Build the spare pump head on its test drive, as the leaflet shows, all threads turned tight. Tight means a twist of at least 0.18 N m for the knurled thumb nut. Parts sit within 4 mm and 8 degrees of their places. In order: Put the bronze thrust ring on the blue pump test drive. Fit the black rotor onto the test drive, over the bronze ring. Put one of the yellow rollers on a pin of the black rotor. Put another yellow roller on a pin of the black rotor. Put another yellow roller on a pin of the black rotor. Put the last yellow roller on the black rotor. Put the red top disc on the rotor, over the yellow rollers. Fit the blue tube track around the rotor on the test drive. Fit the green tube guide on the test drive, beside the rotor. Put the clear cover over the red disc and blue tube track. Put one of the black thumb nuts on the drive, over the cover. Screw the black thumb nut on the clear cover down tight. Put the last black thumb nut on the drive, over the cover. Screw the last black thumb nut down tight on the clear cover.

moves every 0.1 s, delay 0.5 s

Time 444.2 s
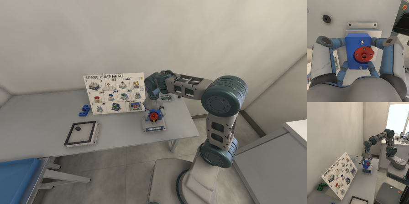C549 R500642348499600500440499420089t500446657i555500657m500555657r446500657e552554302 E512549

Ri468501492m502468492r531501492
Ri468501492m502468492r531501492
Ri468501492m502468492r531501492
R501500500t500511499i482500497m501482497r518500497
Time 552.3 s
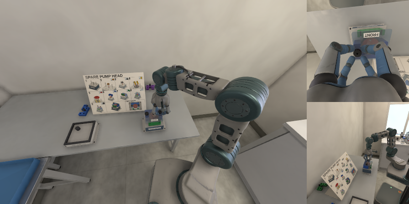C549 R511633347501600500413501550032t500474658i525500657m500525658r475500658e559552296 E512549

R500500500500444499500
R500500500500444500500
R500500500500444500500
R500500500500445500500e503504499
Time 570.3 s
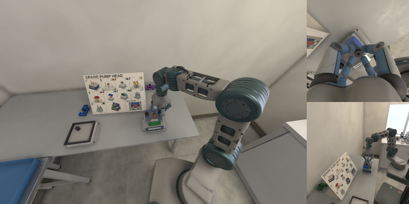C549 R511634347500600500539500408032t500475658i525500657m500526657r477500656e560553296 E512549

hold
Rt500505500i496500500m500495500r503500501
Rt500505500i496500501m500495500r504500501
Rt500505500i501500500m500499500r504500500
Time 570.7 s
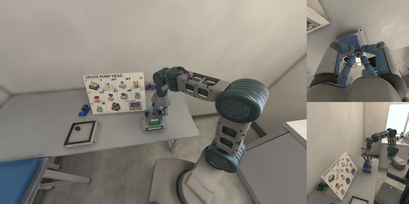C549 R511635347500600500551500414032t500475658i525500657m500526657r477500656e560553296 E512549

Rt500501500r505500500
Rt500504498i494500498m500494498r505500498
Rt500510495i483500493m500483492r514500493
Rt500514493i478500490m500478489r519500489
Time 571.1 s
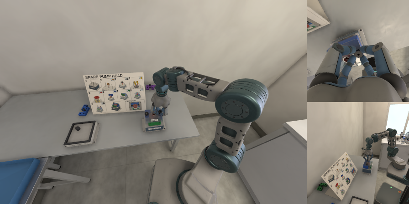C549 R511635347500600500551500414022t500480658i522500658m500522658r480500658e560553296 E512549

Ri480500490
R500500500500508500500t500513493
R500500500500529500500
R500500500500548500500
R501500500500555500500t500514492i478500488m500477487r520500488
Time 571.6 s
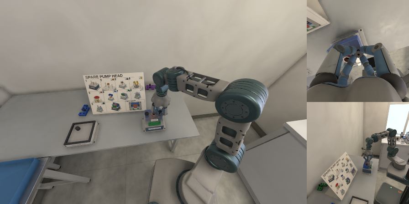C549 R511635347500600500551500414019t500482658i520500657m500520658r482500658e560553296 E512549

R501500500500556500500t500516491i476500486m500475485r523500486
R500500499500556500500t500517490i474500484m500472483r525500484
R500500499500556500500i474500485m500473484
R500499499500556500500
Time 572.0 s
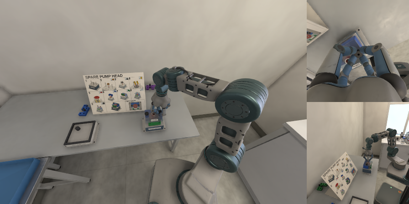C549 R511635347500600500504500400018t500482657i520500657m500520658r483500657e559553296 E512549

R500499499500556500500t500517491
R499500499500556500500
R499500499500555500500
R499499499500555500500
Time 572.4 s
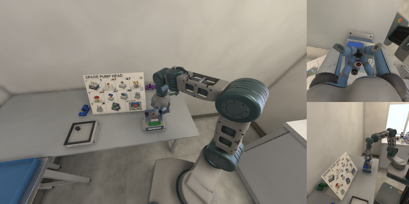C549 R511635347500600500429500430018t500483657i520500657m500519657r483500657e559552296 E512549

R498499499500556500500
R498500499500556500500
R498500499500556500500
R498499499500555500500
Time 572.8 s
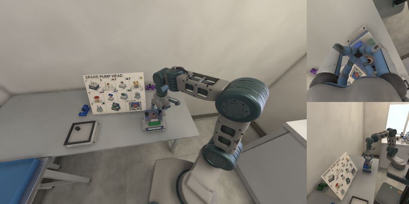C549 R511635347501600500400501495018t500483657i520500657m500519657r483500657e559552296 E512549

R498499499500555501500e501503501
R498500500500556501500
R498500500500556501500
R497500500500556500500
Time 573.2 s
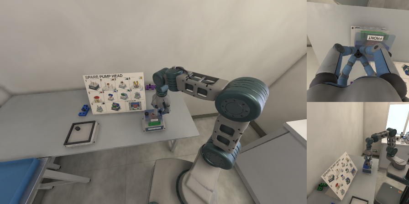C549 R511635347501600500430501571018t500483657i519500657m500519657r483500657e559552296 E512549

R497499500500556500500
R498500501500555500500
R498500501500555500500
R498500501501556501500
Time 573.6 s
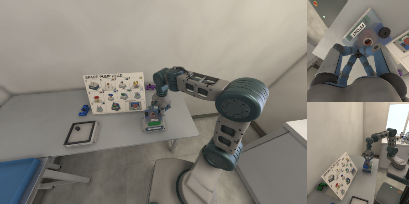C549 R511635347500600499505501600018t500483657i519500657m500519657r482500657e559552297 E512549

R498500501501556501500
R499500501500556500500
R499500501500556500500
R499500501500556500500
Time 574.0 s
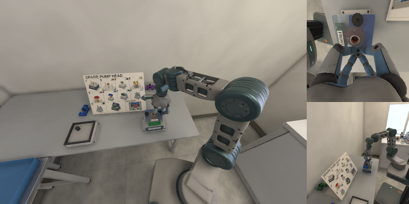C549 R511635347500600499577500564018t500483657i519500657m500520657r482500657e559552297 E512549

R499500501500547501500m499473484e502504501
R499500501500526501500m499473484
Rm499473484
R499500501500501500500m499473484
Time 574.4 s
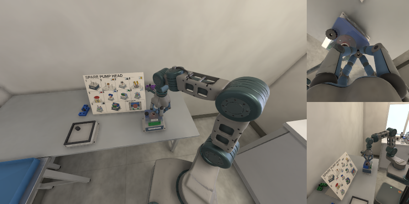C549 R511635347500600500599500486018t500483657i520500657m500520657r483500657e559551296 E512549

Rm498473484
R500500500m498473484
Rm498473484
Rm498473484
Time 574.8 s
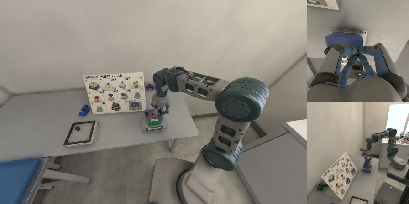C549 R511635347499600500583501445018t500483657i520500657m500520657r483500657e559552296 E512549

Rm498473484
Rt500512494i481500490m499480489r518500490
Rt500503499i494500498m500494498r506500498
Rt500499500i501500500m500501500r499500500
Rt500497500i503500500m500503500r497500500
Rt500494499i505500499m500505499r494500499
Rt500494500i505500500m500505500r494500500
Ri504500500m500504500
Ri501500500m500501500
R500499500500495500500
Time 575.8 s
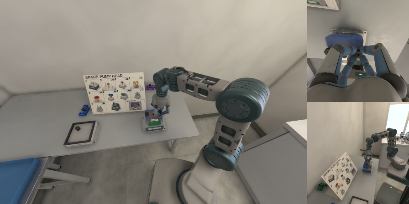C549 R511635347499600500583501445022t500481657i522500658m500522658r481500658e560552296 E512549

R500498500500475500500i499500500
R500497500501454500500
R500497500501445500500
R500497500500444500500
